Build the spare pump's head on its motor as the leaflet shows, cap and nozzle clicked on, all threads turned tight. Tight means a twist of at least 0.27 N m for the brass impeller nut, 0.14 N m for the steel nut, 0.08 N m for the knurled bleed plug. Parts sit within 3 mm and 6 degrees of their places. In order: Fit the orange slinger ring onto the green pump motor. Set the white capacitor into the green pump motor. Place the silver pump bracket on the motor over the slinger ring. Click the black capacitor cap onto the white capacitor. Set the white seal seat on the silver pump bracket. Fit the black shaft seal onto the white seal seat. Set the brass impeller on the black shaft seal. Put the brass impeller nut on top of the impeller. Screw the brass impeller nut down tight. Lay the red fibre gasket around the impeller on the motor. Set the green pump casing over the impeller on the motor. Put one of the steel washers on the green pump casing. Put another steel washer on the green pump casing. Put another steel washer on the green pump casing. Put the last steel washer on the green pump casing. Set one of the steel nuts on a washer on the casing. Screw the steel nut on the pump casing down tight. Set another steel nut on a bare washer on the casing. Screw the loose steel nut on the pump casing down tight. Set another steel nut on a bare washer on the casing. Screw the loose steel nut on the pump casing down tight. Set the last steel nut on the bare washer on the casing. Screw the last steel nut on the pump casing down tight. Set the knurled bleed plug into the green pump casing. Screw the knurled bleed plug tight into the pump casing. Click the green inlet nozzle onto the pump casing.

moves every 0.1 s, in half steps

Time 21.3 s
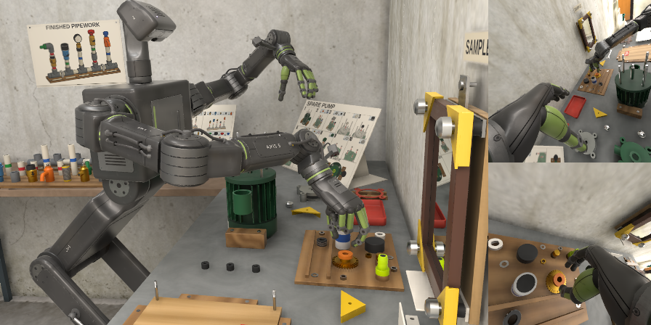C514 R551604476498600499573501432039t515520624i523574625m506575625r490540566l479539560e471548449 L537536595491597477443514581096t515512623i521394624m504394625r487393622l472396602e488533676

R498502498500498500500
hold
R498500500500498498500
hold
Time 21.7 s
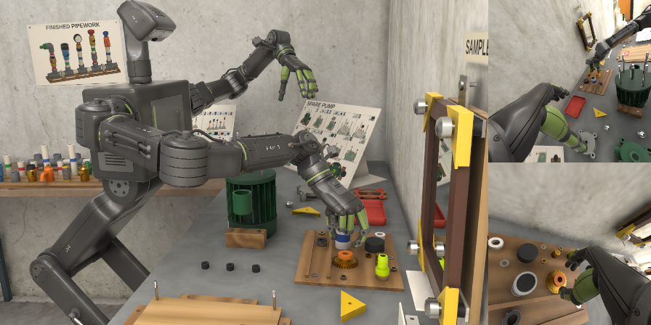C514 R551605476499600499574500433041t515518624i523574625m506574625r490540566l478539560e471548449 L537536595491597477443514581096t515512623i521394624m504394625r487393622l472396602e488532676

hold
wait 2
R498502498500492500500
R498508500500484500500
R498516500500474500500
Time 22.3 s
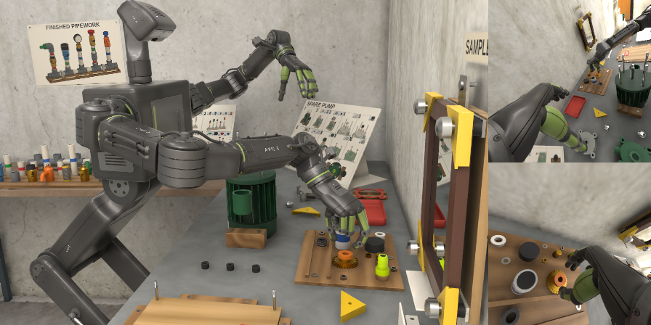C514 R551606476499600499578500437041t515518624i523574625m506575625r490540566l478539560e470549448 L537536595491597477443514581096t515512623i521394624m504394625r487393622l472396602e488533676

R498520500500466500500
R498520498502472500500
R498520500502484500500
R498520498500492500500e500504500
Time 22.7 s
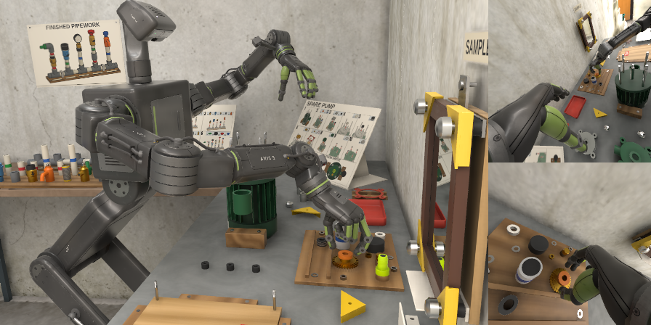C514 R551611476498600499588501453041t515518624i523574625m506575625r490540566l478539560e467551445 L537536595491597477443514581096t515512623i521394624m504394625r487393622l472396602e488533676

R498518498t500505500i500495500m500496500
R498510498
R498502500i500495500m500496501
Rt500504500i500495500m500496500
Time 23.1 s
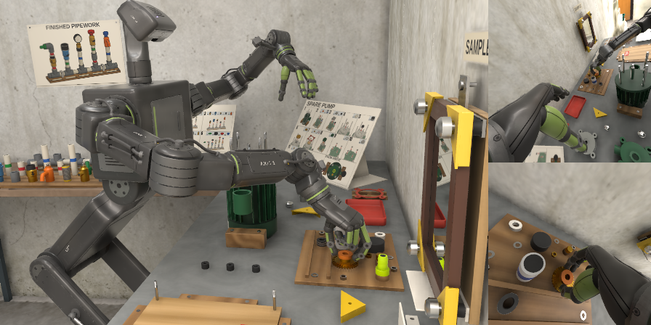C514 R551614476498600499589501454033t515522624i523570626m506571625r490540566l478539560e467551445 L537536595491597477443514581096t515512623i521394624m504394625r487393622l472396602e488533676

Rt500503500i500495500m500495500
Rt500503500i500495500m500495500
Rt500504500i500494500m500495500
Rt501500500i500499500m499500500
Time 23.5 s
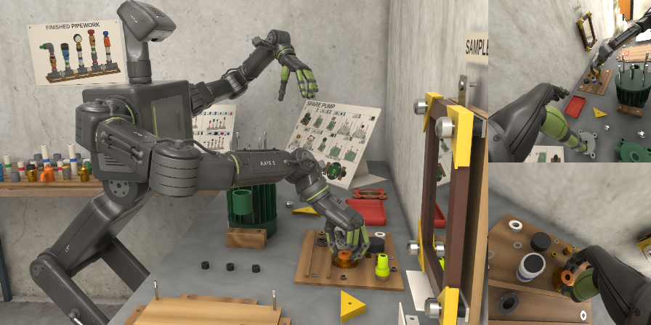C514 R551613476498600499589501454026t515524624i524565626m506566626r490540566l478539560e467551445 L537536595491597477443514581096t515512623i521394624m504394625r487393622l472396602e488533676

Rt501505499i500498499m500499499r500500499l501500499
Rt501510498i499497498m500497498r500500497l501500497
Rt501509498
Rt500509498i499495499m500496499r500500497
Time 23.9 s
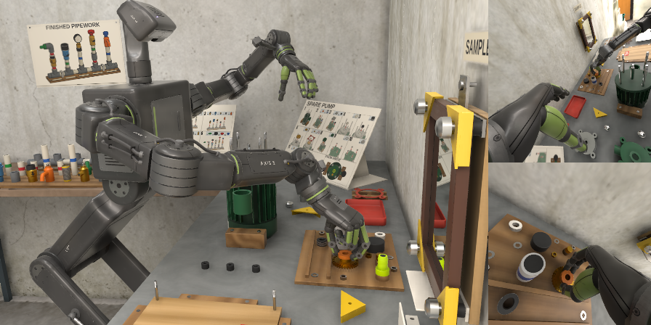C514 R551614476498600499589501454025t515526624i523565625m506566625r490540564l479539558e467551445 L537536595491597477443514581096t515512623i521394624m504394625r487393622l472396602e488533676

Rr500500497l501501497
hold
Rr500500497
R498496498t501508499r500500497l500500498
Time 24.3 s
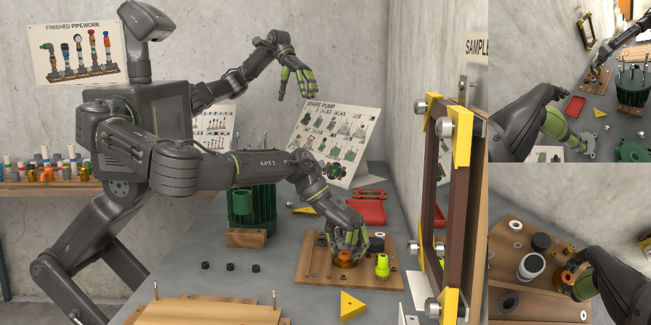C514 R551614476498600499589501454024t514526624i523564626m506566625r490540560l479540555e467551445 L537536595491597477443514581096t515512623i521394624m504394625r487393622l472396602e488533676

R498490498
R498482498r500501497l500500498
R498474500
R498466500
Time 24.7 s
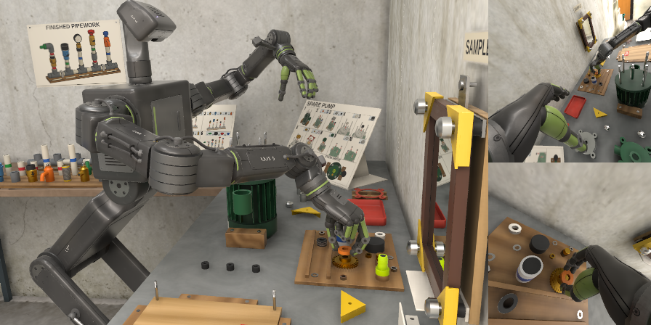C514 R551610476498600499589501454024t514526625i523564626m506566625r490541557l479540552e467550445 L537536595491597477443514581096t515512623i521394624m504394625r487393622l472396602e488533676

R496442500500494500500t502508498r500501499l500501499
R494418502500486500500
R490394507500476498500e487444483
R486382509500466500500t501508498r499501499l500501499
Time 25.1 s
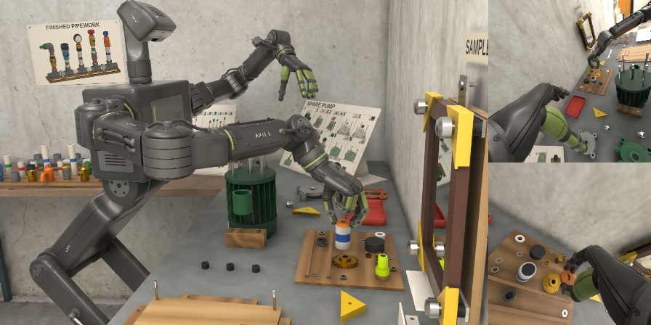C514 R550591477499600499594501466024t515526624i523564626m506566625r490541557l478541552e465542442 L537536595491597477443514581096t515512623i521394624m504394625r487393622l472396602e488533676

R486372509500458500500
R485374511500454500500
R481378515500450500500
R475382521500444500500
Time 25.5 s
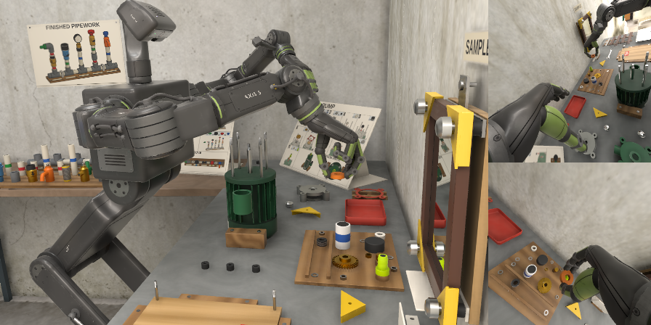C514 R547565480499600499600501501024t515526624i523564626m506566625r490542556l478542551e461532439 L537536595491597477443514581096t515512623i521394624m504394625r487393622l472396602e488533676

R460390534500438500500e488460497
R445402549500432500500e490466499
R429422564500430500500e492478498
R420448574500432500500
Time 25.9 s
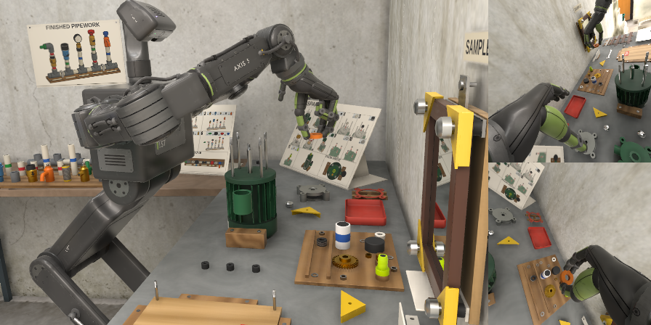C514 R535546493499600499587501549024t515526624i523564626m506566625r490542556l478542551e458525439 L537536595491597477443514581096t515512623i521394624m504394625r487393622l472396602e488533676

R414470583500436502500
R411490587500442502500
R409498589500448502500
R409502587502452502500e513502509
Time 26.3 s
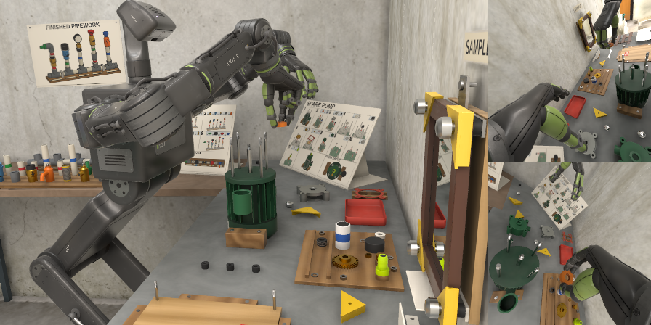C514 R518543511500600498560502580024t515526624i523564626m506566625r490542556l478542551e460525440 L537536595491597477443514581096t515512623i521394624m504394625r487393622l472396602e488532676

R409512585502454502500e515502511
R414522581500458502500
R433538562500468502500
R456548540500476502500
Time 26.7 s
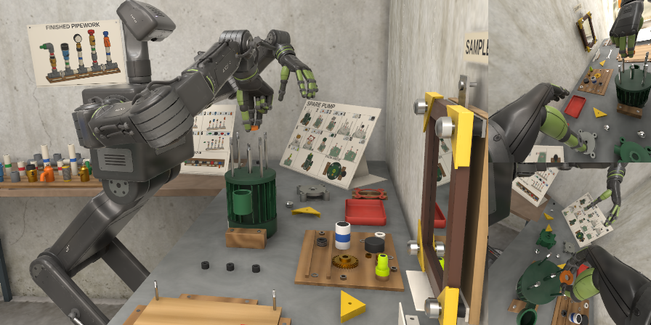C514 R502549527499600498536502593024t515526624i523564626m506566625r490542556l478542551e463527442 L537536595491597477443514581096t515512623i521394624m504394625r487393622l472396602e488532676

R477544519502486502500
R488532507
R494518502
Rt500508498r500501500
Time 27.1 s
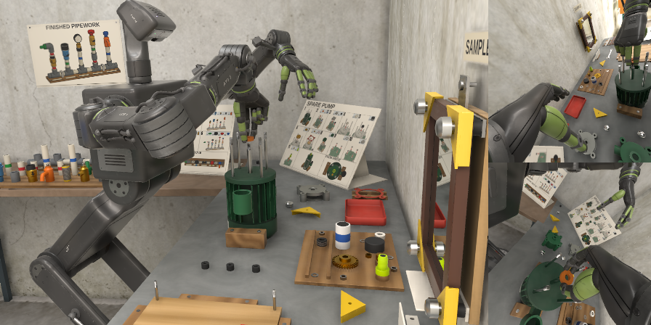C514 R500555529499600499532501595024t515526624i523564626m506566625r490542556l478542551e464531442 L537536595491597477443514581096t515512623i521394624m504394625r487393622l472396602e488532676

hold
hold
hold
R498502498500504498500
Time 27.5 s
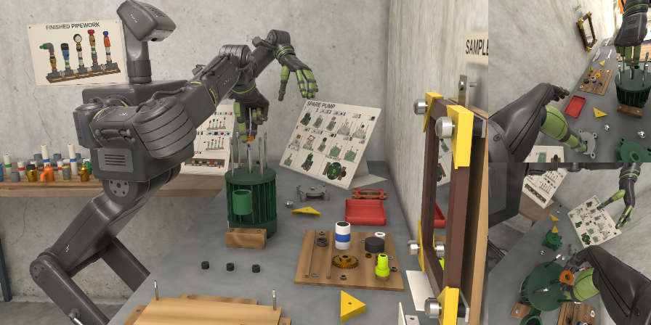C514 R500555529499600499532501595024t515526624i523564626m506566625r490543556l478542551e464531442 L537536595491597477443514581096t515512623i521394624m504394625r487393622l472396602e488532676

R500506500500508498500
R500510502500508498500
R500516502502506498500
R498522500
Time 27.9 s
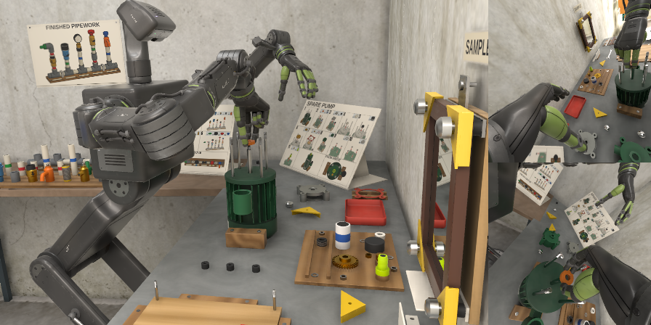C514 R501558530500600499537501593024t515526624i523564626m506566625r490543556l478542551e464532442 L537536595491597477443514581096t515512623i521394624m504394625r487393622l472396602e488532676

R498524498
R498520498500500500500
R498512498
R498504498
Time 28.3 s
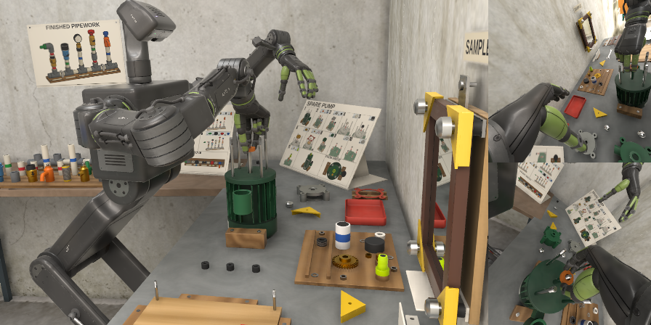C514 R501562529500600499537501593024t515526624i523564626m506566625r490543556l478542551e463535441 L537536595491597477443514581096t515512623i521394624m504394625r487393622l472396602e488532676

hold
hold
R496512498
R496526498
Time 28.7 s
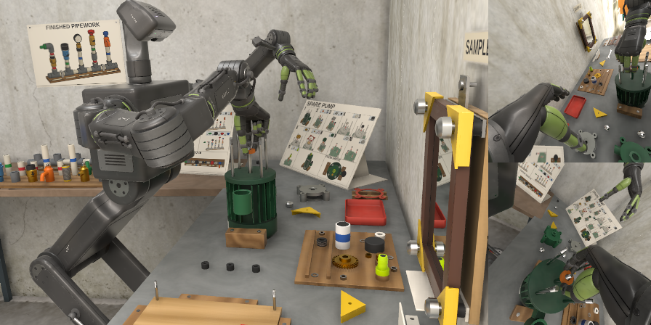C514 R500564529500600499537501593024t515526624i523564626m506566625r490543556l478542551e463535441 L537536595491597477443514581096t515512623i521394624m504394625r487393622l472396602e488532676

R498538500
R498544500e496516498
R498540498
R498532498
